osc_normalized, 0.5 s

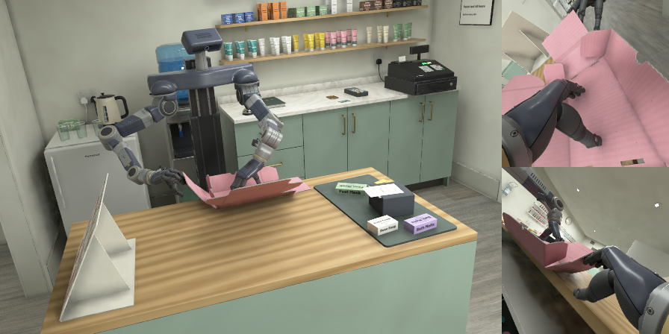R 578 -216 906, 60 54 -59, 43 40 81, 61, tips 16 16 126, 20 89 128, 4 96 125, -13 97 121, -27 97 106. L 658 25 875, 2 -3 -100, -16 99 -3, 96, tips 15 11 122, 21 -104 125, 4 -104 125, -13 -105 122, -28 -103 103. Base. Camera 2133 -307 1555, -91 22 -35, 27 96 -8

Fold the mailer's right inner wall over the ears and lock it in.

[0.116, 0.123, 0.142, -0.074, 0.077, 0.335, -0.42, -0.011, -0.145, 0.000, 0.001, 0.027, -0.018, -0.001, -0.033, -0.001, 0.001, -0.048, 0.000, 0.000, -0.043, 0.016, 0.000, 0.000, 0.000, 0.000, 0.000, 0.000, -0.77, 0.000, 0.000, 0.000, 0.000, 0.000, 0.000, 0.000, 0.000, 0.000, 0.000, 0.000, 0.000, 0.000, 0.000, 0.000, 0.000, 0.000, 0.000]
